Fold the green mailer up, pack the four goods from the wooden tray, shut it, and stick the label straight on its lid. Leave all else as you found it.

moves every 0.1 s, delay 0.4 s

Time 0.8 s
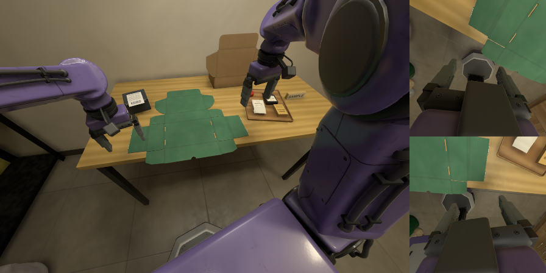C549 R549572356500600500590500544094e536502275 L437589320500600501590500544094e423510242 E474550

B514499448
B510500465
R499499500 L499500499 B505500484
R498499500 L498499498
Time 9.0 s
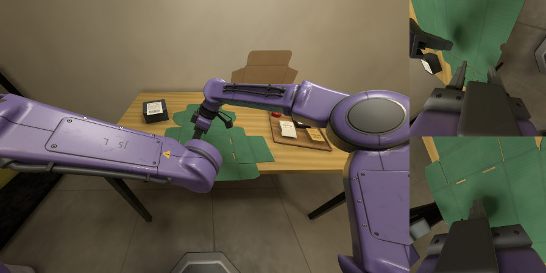C542 R491597351461592492510513599000e570533296 L494592317490581558502559419050e426510266 E499543

R511495518504498504500e509517505
R507498511
R504499506502500501500
hold
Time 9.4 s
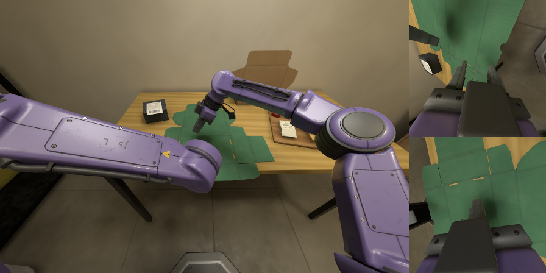C542 R493592361452588496498503600000e576544301 L494592317490581558502559419050e426510266 E499543

hold
hold
hold
R501516499 L501515499
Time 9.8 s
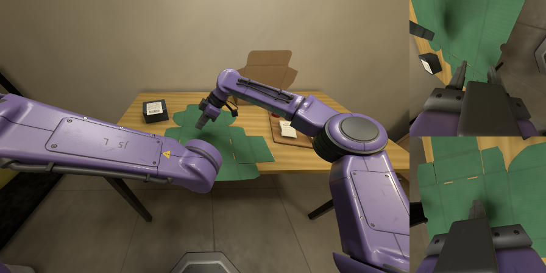C542 R495591365450587498497500600000e578548302 L494592317490581558502559419050e426510266 E499543

R501530498 L501531497
R502540498 L502541496e519505515
R502539499 L502541497
R502532499 L502534497
R501526499 L500527497
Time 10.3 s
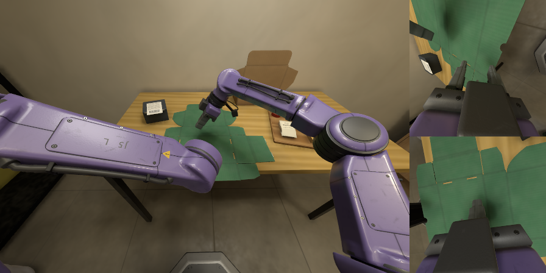C542 R495591365450587499498500600000e578548302 L494592317490581558502559419050e426510267 E499543

R501521499 L500520498
R501517499 L500515498
R501512499
L500505499
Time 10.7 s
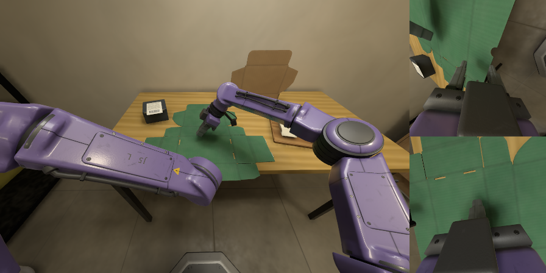C542 R496603364450587499498500600000e580552303 L494604316490581558502559419050e432512271 E499543

hold
hold
hold
hold
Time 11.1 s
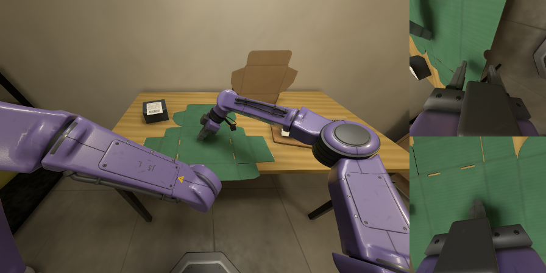C542 R496608365450586499498499600000e581554304 L495610316490581558502559419050e435513273 E499543

hold
hold
L501500502
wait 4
R500508500 L500500507
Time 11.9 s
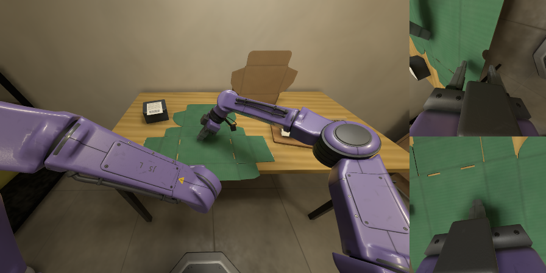C542 R496608365449586500498499600000e581554304 L495610316490581558502559419050e436513273 E499543

R500510500 L500499513
R500511500 L500492515499500500500e491504505
L500485514497501499500
L500479512491503495500
L499475514485506489500
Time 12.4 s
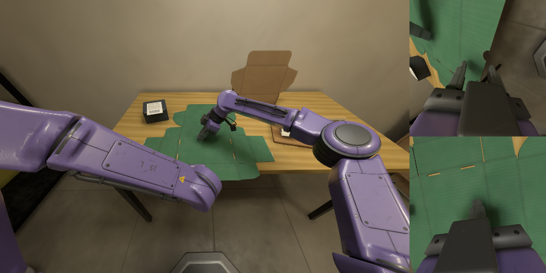C542 R496608365449586500498499600000e581554304 L495610317490581558502559419050e436513274 E499543

L498475520477508484500
L495477525472509480500e433543517
L494480529469508479500e443548520
L492482531469506478500e456548520
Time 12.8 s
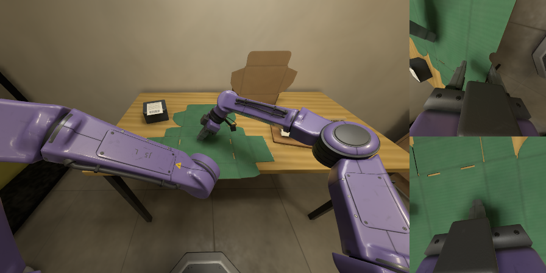C542 R496608365449586500498499600000e581554305 L495606320493584554502555416051e432514275 E499543

L487482532475503479500e464543514
L482484533482501480500e470535507
L478488534490499486500e477526503
L478494534495499491500
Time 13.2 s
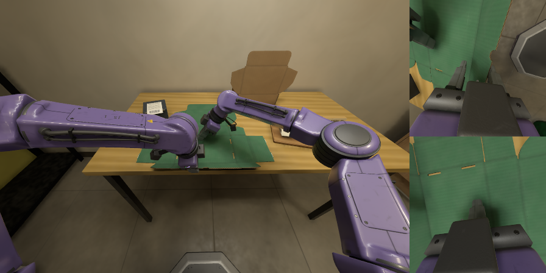C542 R496608365449586501498498600000e581554304 L494599326514595527502527404051e413525279 E499543

L478500535
L479506534
L483511533
L488516531
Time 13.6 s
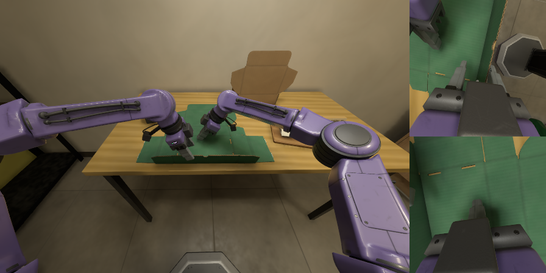C542 R496608365449586500498498600000e581554304 L489594335532594508504507400051e403536283 E499543

L493521528
L496525525
L497527521
L498525515
